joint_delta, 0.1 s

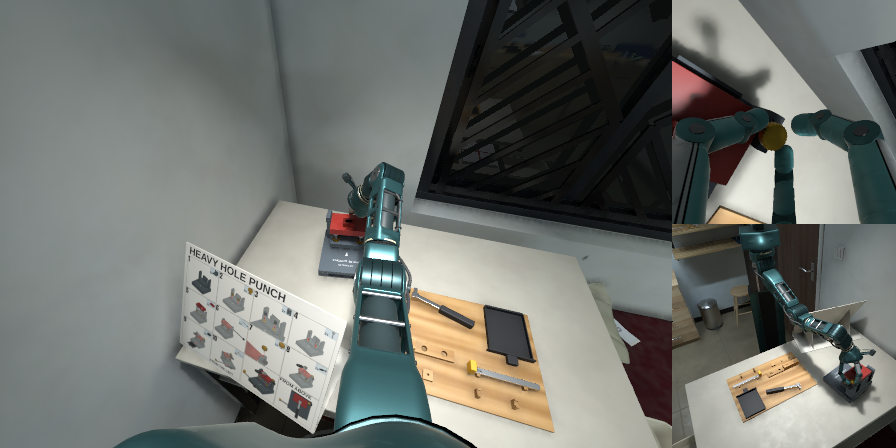R joints -25 56 51 28 -86 72, 685 307 156, 56 6 -83, 50 -82 28, 28, tips 0 -25 152, 14 8 149, -22 13 152. Torso joints 645. Base. Head 34 46. Camera 97 46 742, 58 39 -71, 56 -83 0

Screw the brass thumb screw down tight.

R533556378561439277504t500500500i506504503m501500500 B500500500
